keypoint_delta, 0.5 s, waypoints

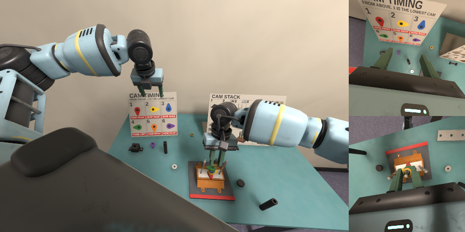R 165 443 235, -1 94 -34, -100 0 4, 22. L -99 263 462, 1 94 34, 100 0 -4, 70. Base. Camera 598, 0 65 76, 100 0 0

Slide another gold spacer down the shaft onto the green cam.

R500506500496500501505500500 L500500500 B500500500
